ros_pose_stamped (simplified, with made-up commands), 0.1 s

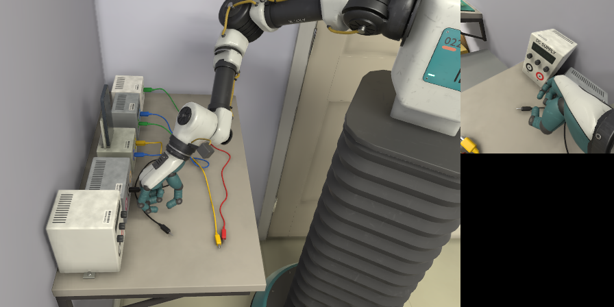R 338 -472 57, 18 22 -96, 77 -64 0, 9, tips 18 30 106, 18 64 108, 6 43 74, -10 40 66, -21 39 59. Base. Camera 869 -117 786, -71 -27 -65, -43 90 9
pose: {position: {x: 0.3384, y: -0.4720, z: 0.0568}, orientation: {x: -0.896, y: -0.420, z: -0.130, w: 0.064}}
gripper: {position: 0.0092}
thumb: {thumb_x: 0.0177, thumb_y: 0.0296, thumb_z: 0.1064}
index: {index_x: 0.0175, index_y: 0.0643, index_z: 0.1080}
middle: {middle_x: 0.0062, middle_y: 0.0434, middle_z: 0.0737}
ring: {ring_x: -0.0097, ring_y: 0.0404, ring_z: 0.0659}
little: {little_x: -0.0214, little_y: 0.0392, little_z: 0.0593}
base: {forward: 0.0000, left: 0.0000, turn_left: 0.000}

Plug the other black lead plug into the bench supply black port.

pose: {position: {x: 0.3423, y: -0.4727, z: 0.0466}, orientation: {x: -0.865, y: -0.489, z: -0.098, w: 0.056}}
gripper: {position: 0.0093}
thumb: {thumb_x: 0.0177, thumb_y: 0.0296, thumb_z: 0.1069}
index: {index_x: 0.0173, index_y: 0.0640, index_z: 0.1080}
middle: {middle_x: 0.0067, middle_y: 0.0439, middle_z: 0.0733}
ring: {ring_x: -0.0097, ring_y: 0.0404, ring_z: 0.0658}
little: {little_x: -0.0213, little_y: 0.0392, little_z: 0.0593}
base: {forward: 0.0002, left: -0.0001, turn_left: 0.000}
